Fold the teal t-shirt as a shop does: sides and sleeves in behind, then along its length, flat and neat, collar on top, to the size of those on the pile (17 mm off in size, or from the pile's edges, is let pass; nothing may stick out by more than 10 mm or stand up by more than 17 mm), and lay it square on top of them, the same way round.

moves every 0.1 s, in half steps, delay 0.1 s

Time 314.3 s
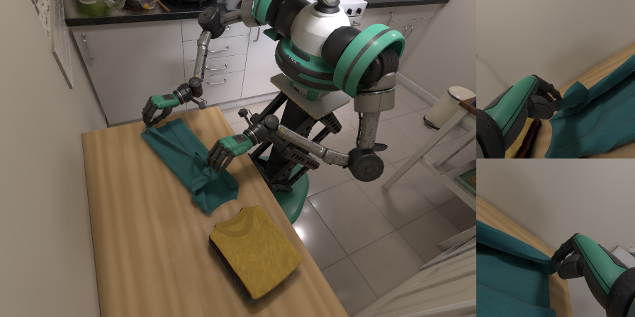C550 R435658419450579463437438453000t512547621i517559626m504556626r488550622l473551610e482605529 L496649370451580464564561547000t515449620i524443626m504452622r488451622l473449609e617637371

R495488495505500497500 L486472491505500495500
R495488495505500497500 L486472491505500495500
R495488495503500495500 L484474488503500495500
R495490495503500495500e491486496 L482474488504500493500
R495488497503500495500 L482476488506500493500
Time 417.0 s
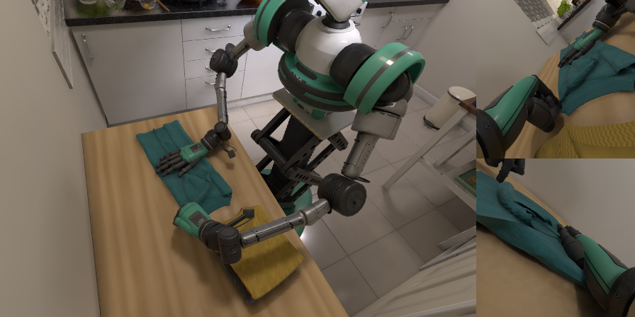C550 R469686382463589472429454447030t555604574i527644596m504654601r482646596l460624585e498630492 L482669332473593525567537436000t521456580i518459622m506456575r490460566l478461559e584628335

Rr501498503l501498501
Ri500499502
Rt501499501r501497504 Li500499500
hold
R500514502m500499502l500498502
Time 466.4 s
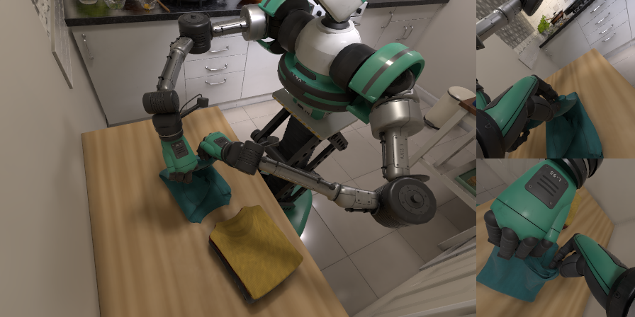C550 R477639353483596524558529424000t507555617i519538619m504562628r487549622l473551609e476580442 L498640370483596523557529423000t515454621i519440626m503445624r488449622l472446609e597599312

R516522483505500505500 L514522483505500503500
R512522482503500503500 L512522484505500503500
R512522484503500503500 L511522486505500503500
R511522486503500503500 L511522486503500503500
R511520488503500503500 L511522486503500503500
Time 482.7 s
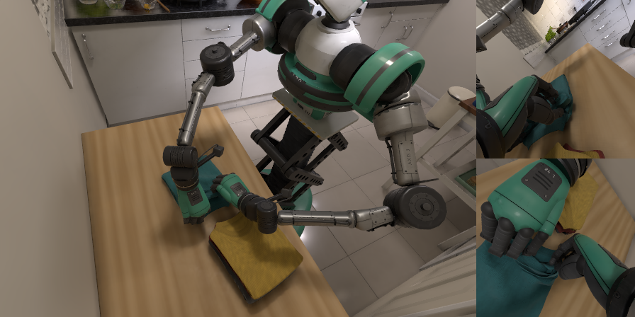C550 R485661337478593530556537426002t510542621i521555624m504562625r487560621l473562609e495592419 L509662355474590535553544428017t515470625i521438625m504438625r488439622l472438609e612607316

R502496498493500494500t504486501i499511501m500505500r500506500l500506500 L503496497493500494500t500503500i500495500m500496500r500494500l500494500
R500494498491500494500t498504499i500497499 L503496497491500494500t500501500i500497500m500498500r500497500
R500492498491500494500t496507499m500505502r500505500l500505500 L505494495491500494500t500503500i500496500m500497500r500496500l500496500
R500492498491500494500m500503501l500503500 L506494493493500494500i500499500r500499500
R500492500489500493500 L506494493493500494500i500499500r500499500
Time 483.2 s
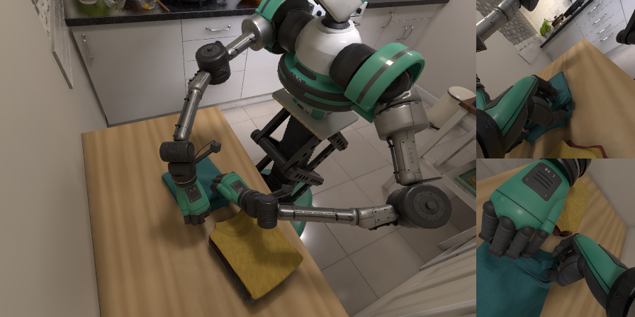C550 R486660336483596523557529423029t516524625i521569625m504567625r487568621l472570609e492593423 L510661353478593528556536425026t515473625i521433625m504433625r487432622l472430609e612605315

R502490500490500492500 L506492493493500494500m500499500
R500488500490500492500 L505488495493500494500
R500486500490500492500 L505488497493500494500
R498482502491500494500 L502484498491500494500
R497478503491500494500 L500480500491500494500
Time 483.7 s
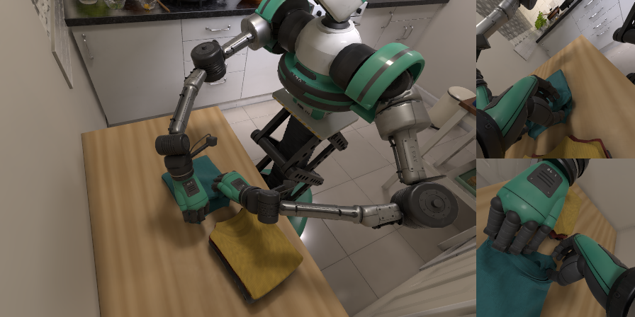C550 R486657336490599514559517421029t515525625i521568625m504568625r487569621l472571609e488595428 L511659351483596522557528423028t515474625i521432625m504432625r487432622l472430609e612602313

R497474505491500494500e481492520 L498474502491500494500
R496472507493500494500 L497470503493500494500
R494472509493500494500 L499468504493500494500
R493474511493500494500 L499472504493500494500
R491476512495500495500 L497476505495500497500e491484494
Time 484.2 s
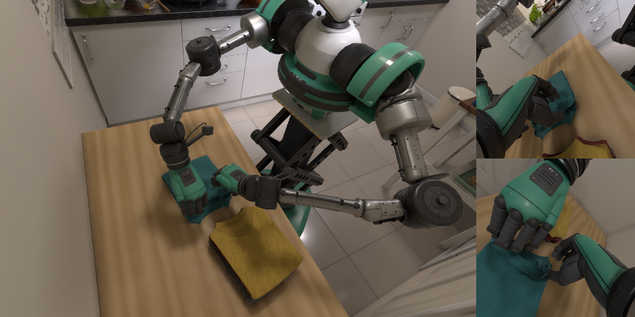C550 R485650337495600506560508420029t515525625i521568625m504568625r487569621l472571609e483593433 L511652352488598515559519421028t515474625i521432625m504432625r487432622l472430609e611598312

R489480514497500497500 L496478509497500497500
R482482518497500497500 L495480513497500497500
R476482523497500497500 L492480517495500497500
R471482530497500497500 L489482520
R467484536497500497500i500501500m500501500r500501500l500501500 L488482524497500497500t500501500i500499500m500499500r500499500l501499500
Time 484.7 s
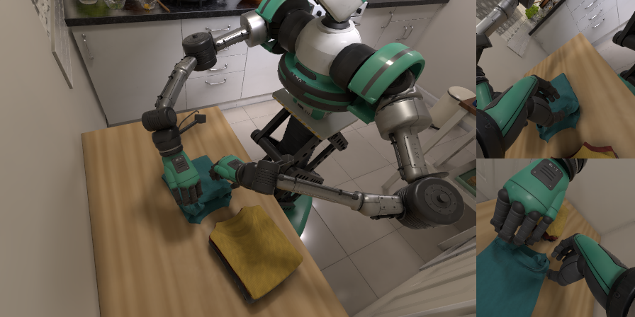C550 R481645342498600503560503420029t515525625i521568625m504568625r487569621l472571609e479593440 L510647355491599510559514420028t515474625i521432625m504432625r487431622l472430609e608595311

R463484539497500497500 L488484526
R458486540t500499500 L487484530498500498500r500499500l500499500
R455486543e484490535 L485486531
R457488544500500498500e485490538 L485488531
R473492529 L491494521
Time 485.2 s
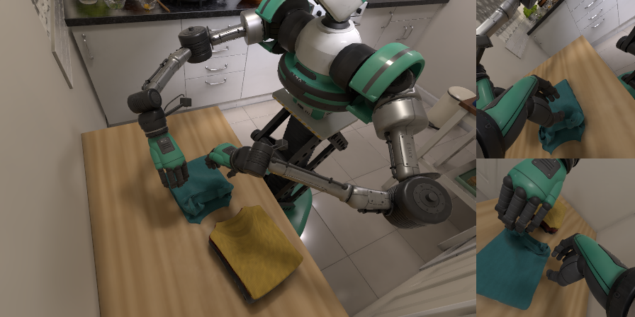C550 R470641352499600500560501420030t515524625i521569625m504569625r487569621l472571609e475593450 L506643362493599509559511420029t515475625i521431625m504431625r487430622l472429609e602596311

R492498510500500500500 L498498508498500500500
hold
hold
hold
hold
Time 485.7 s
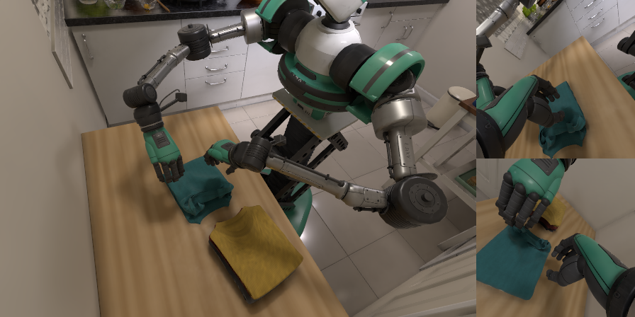C550 R468641355500600500560500420030t515524625i521569625m504569625r487569621l472571609e474592453 L506642364493599508559510420029t515475625i521431625m504431625r487430622l472428609e600596311

R503504513t500504500i500499500m500499500r500499500l500499500 L495502485t501497499m500501500r500502500l500502500
R507508524t501508498i500496499m500498499r500498500l500498500 L494506472t501491498i500503499m500502499r500504500l500504500
R506512528502502500500t500503500i500499500m500499500 L493510468t500497500i500504500m500504500
R506512528503502503500t500506499i500497500m500498500r500498500l500498500 L493512468498500498500t500493499i500503500m500502500r500503500l500503500
R508514526503500503500t499498501i500499501 L492512470t500502501i500499501
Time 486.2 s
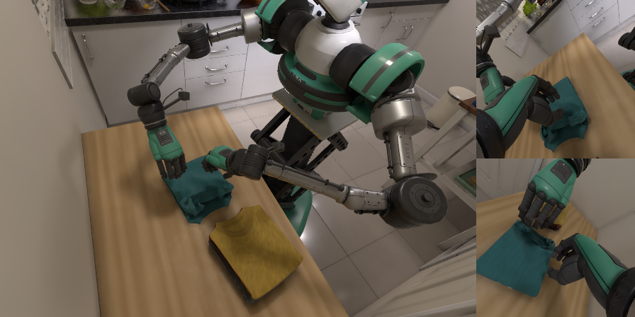C550 R469643359499600501559501420024t515529624i521567625m504568625r487568621l472570609e473593457 L504644358494599508559510420021t515470624i521434625m504433625r487434622l472432609e600596311

R508514526t500502500i500498500r500498500l500498500 L494512472t500500501i500503500m500504500r500503500l500503500
R508516526504500501500t501508498i500495499m500497499 L495514474498500500500t500495498i500504499m500503499
R509516525503500503500t500499500i500498500m500498500l500498500 L495516476t500499500i500502500m500502500r500502500l501503500
R509516523503500503500r500499500 L495516478498500498500t500499500r500502500
R507518522505500503500t499496501m500499500r500499500 L497516479497500497500t501493498i500503499m500502499r500504500l500503500
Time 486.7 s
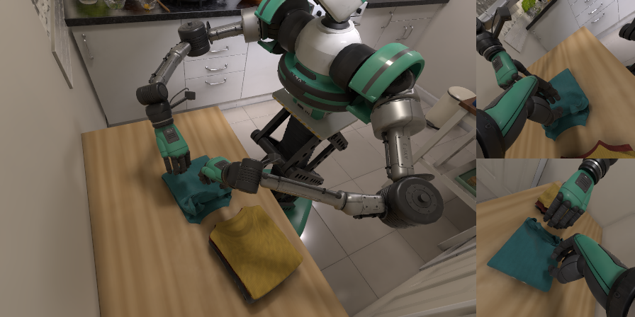C550 R471647366497600504559505420016t516533624i521563625m504564625r487565621l472567609e472594464 L503648351495600507559509420015t515467623i521437625m504437625r487437622l472436609e599597312

R509520523505500503500m500499500r500499500 L496518481t500501500i500501500m500502500r500502500
R511520523505500503500t500501500i500499500m500498500r500498500l500499500 L496520483t500499501i500503500m500504500r500505500l500505500
R513522525507500504500t500504499i500497499m500499500 L496522483498500498500i500502501r500505500l500506500
R513524523507500506500t500501500i500498500m500499500l500498500 L496524483497500497500t500498501i500504501m500504501r500505500l500506500
R511524523507500506500t500503499i500498499 L497526485t500496500i500504500m500504500r500506500l500506500
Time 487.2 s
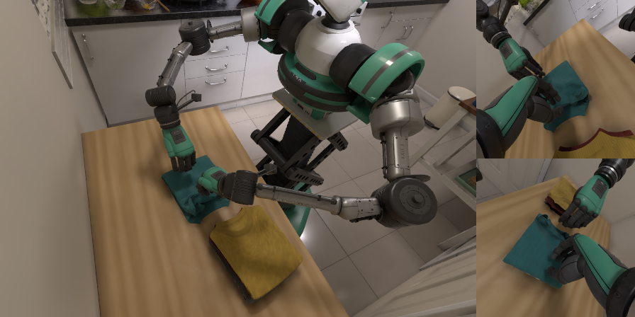C550 R474653373493599509559511420015t515532624i521562625m504563625r487563621l472566609e472595468 L501653346497600505559506420010t515465624i521440625m504441625r487444622l472443609e598599312

R510524519507500504500t500500501i500500501m500499500r500499500e500496508 L499526487498500500500t500495500i500506500m500505500e496500501
R509522514505500503500t500502500i500499500 L498524491498500500500t500495500i500506500m500506500
R506520510t501507498i500496499m500498499 L497520493t500495500i500506500m500505500
R503520505t500499500i500501500m500500501 L498520498t500492498i500505498m500502499
R500516502502500500500m500500501 L498516498t502480492i499512495m500505497
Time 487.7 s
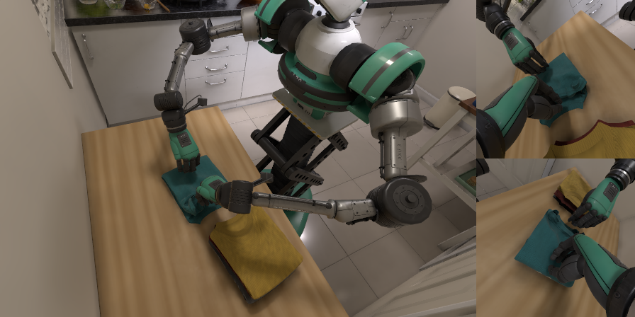C550 R476659377490599513559517421009t516536623i521559625m504561625r487562621l472564609e472596471 L501660343498600503559504420000t515459625i521447626m504448625r487449622l472448609e596600313

R500516500 L498516500t502477490i499514494m500506497
R500514500 L500514500t502487495i499509497m500503499
R502514500 L500514502t501498499i500504499m501500501
R500512500 L500514502t501500500i499503499
R500512500 L499514504t500499499i500503499
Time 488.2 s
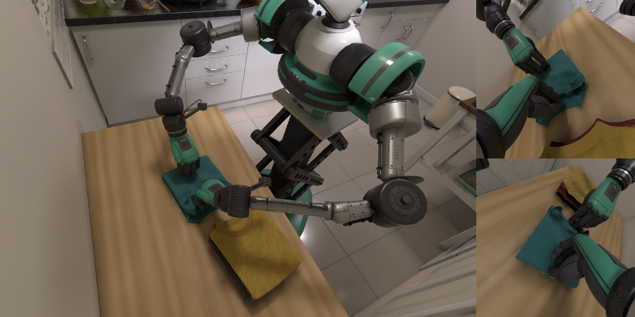C550 R476663377490598514559517421015t515532624i521562626m504562626r487562621l472564609e473598470 L500664343498600503559504420000t515456624i522447626m504449625r487449622l472448609e595602314

R500510500 L499512504t501493497i499506498m500502499r500504500l500504500
R502510500 L497510505t502480491i499512495m500505497
R500508500 L497508505t504469483i498519491m500508495
Lt505470484
R500502500 L500502500t505472485m501507496
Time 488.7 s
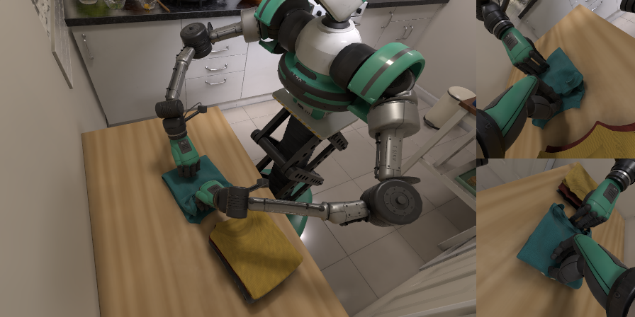C550 R476666377490598514559517421015t515532624i521562626m504561626r487562621l472564609e473599470 L500667344498600503559504420000t514452622i521448626m504450624r487453622l472451609e594603314

Ri501500500
Rm500501499
hold
Rr500501501
Ri499500500 L500500500
Rm500501501 L500502500
L500504500
L500504500
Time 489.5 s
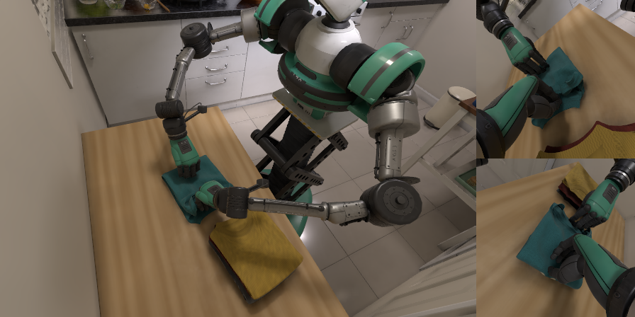C550 R476666377490598514559517421015t515532624i521561625m504562625r487562622l472564609e473599470 L500668344498600503559504420000t514451622i521447626m504450624r487453622l472452609e594603315

L500504500
Rr500501500 L500504500
L500504500
L500504500
L500506500
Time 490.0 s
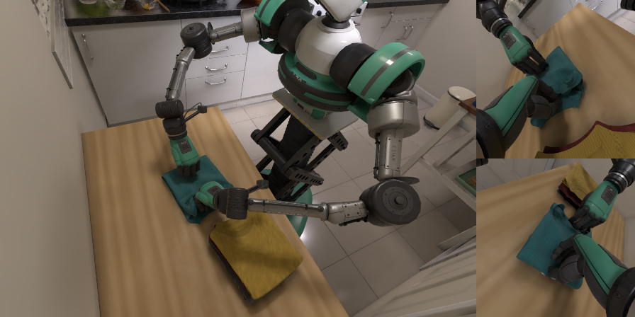C550 R476666377490598514559517421015t515532624i521561625m504562625r487563622l472564609e473599470 L500669344498600503559504420000t514451622i521448626m504450624r487453622l472452609e594604315

Ri501501500
L500504500
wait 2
R500500502
R497500503m500501501r501500500
R497502503
R497502505i499500500
R495500505r500500499
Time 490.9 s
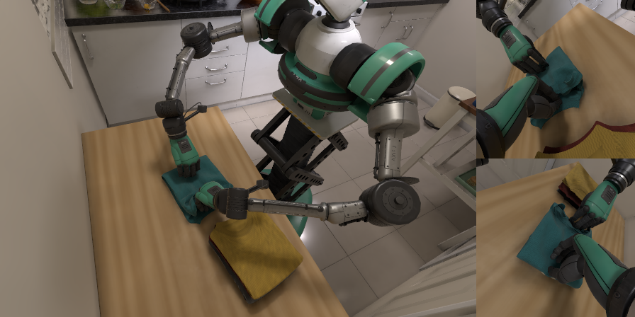C550 R476666378490598514559517421015t515532624i522562625m504563626r488563622l472564609e473599470 L500669344498600503559504420000t514451622i521448626m504450624r487453622l472452609e594604315

R495500505m500499500
R495502505r499500500
R495502505
R495500505
hold
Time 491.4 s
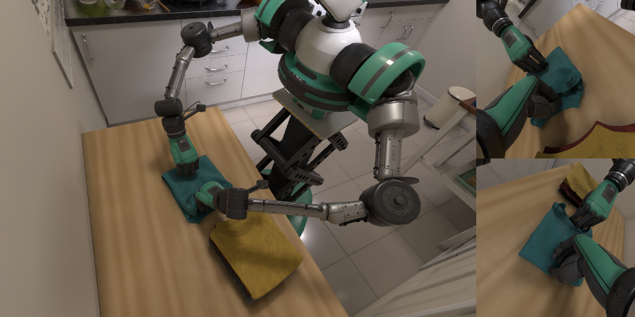C550 R475666379490598514559517421015t515532624i521562625m504562626r488563621l472564609e473599471 L500669344498600503559504420000t514451622i521448626m504450624r487453622l472452609e594604315

R498500502
Rm500500499r500499500
Ri501499500
hold
Ri501499501
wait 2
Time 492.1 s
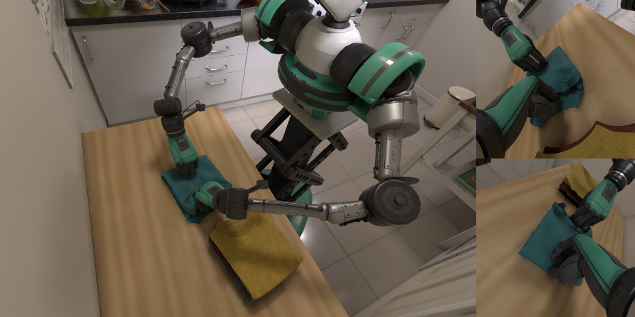C550 R474666379490598514559517421015t515532624i522561626m504562625r487562621l472564609e473599472 L500669344498600503559504420000t514451622i521448626m504450624r487453622l472452609e594604315

R500500502
R497502503
R497502505i499501499
R495502505
R495502505
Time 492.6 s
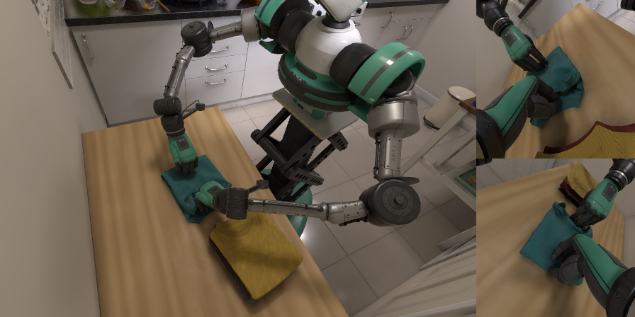C550 R474666380490598514559517421015t515532624i521561626m504562625r487562621l472564609e473599472 L500669344498600503559504420000t514451622i521448626m504450624r487453622l472452609e594604315

R494502507
R496500507
R497502505
R495502505
hold
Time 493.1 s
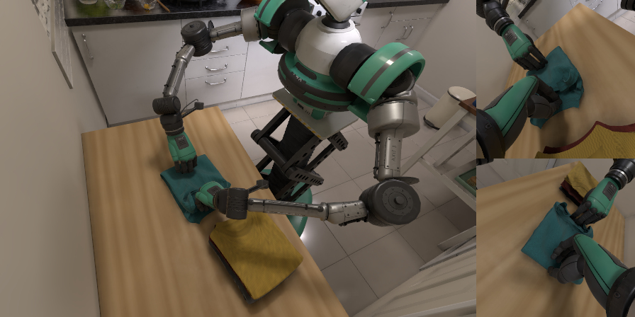C550 R473666382490599514559517421015t515532624i521562625m504562625r487562621l472564609e473599474 L500669344498600503559504420000t514451622i521448626m504450624r487453622l472452609e594604315

Rr500501500
hold
hold
hold
Rr500500501
R498502500
Rr500499500
Ri501499500m500500501
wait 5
Ri499500500
hold
hold
Rm500499499
hold
Rr501500500
hold
hold
hold
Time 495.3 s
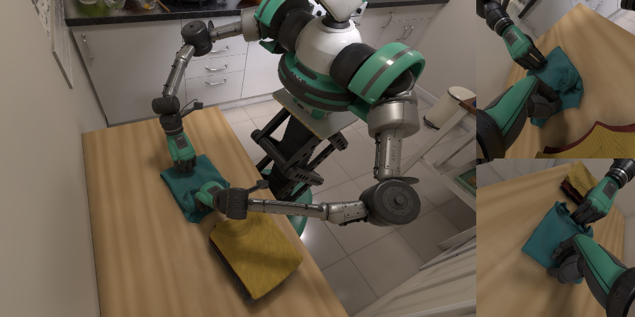C550 R472666382490598514559517421015t515532624i521562625m504562625r488562622l472564609e473599474 L500669344498600503559504420000t514451622i521448626m504450624r487453622l472452609e594604315

Rm500501500r499500500
hold
hold
hold
hold
Ri501500501
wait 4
Ri500501499r500500499
hold
Ri499501499
hold
R500502502
R498504502t500501500i500501500r500499501l501498500
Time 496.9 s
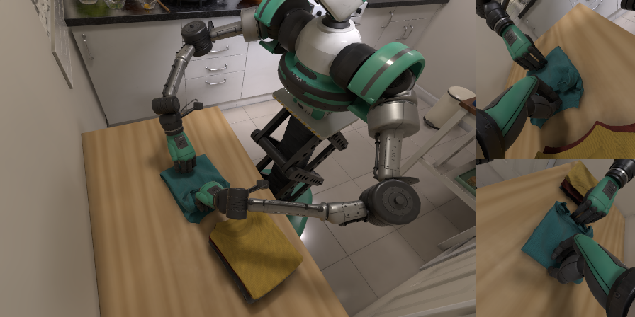C550 R472666382490598514559517421015t515532624i521562625m504562625r487562621l472564609e473599474 L500669344498600503559504420000t514451622i521448626m504450624r487453622l472452609e594604315

Rt500505499i500498500m500499500r500495501l501495500
Rt501509497i500496499m500498499
R500504500t501510497i500495499
Rt501506498i500497499
Rt500501500i500499500
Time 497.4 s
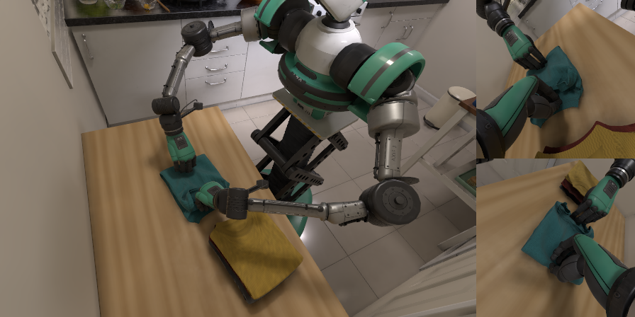C550 R472667382490599514559517421004t516541622i521559624m504560624r487558622l473560609e473599474 L500669344498600503560504420000t514451622i521448626m504450624r487453622l472452609e594604315

Rm500500501
R500502502500500500500t500498501
Rt500497501i500501500r500498500l500499500
Rt500496501
R498504502
Rt500497501i500501501
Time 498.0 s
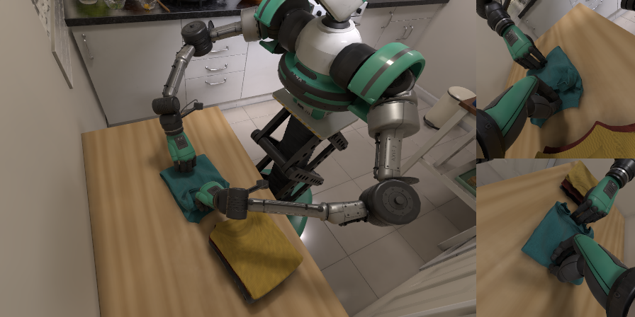C550 R472667382490599514559517421007t516537623i521559624m504560625r487557622l473559609e473599474 L500669344498600503559504420000t514451622i521448626m504450624r487453622l472452609e594604315

Ri500502501 L502500498498500500500t505480489i499516493m500505497r500498500l500498500
L503494497497500497500t503496497i500503498m500498499r500493500l501495500
R500504502m500501501 L503486497497500497500t501512502i499493500m500492500r500488500l501491500
L500482498t500513503i497494500m500497501r500495500l500493500
Rt500499500 L500484500497500497500t501514503i499495500m500494501r500494500l500494500
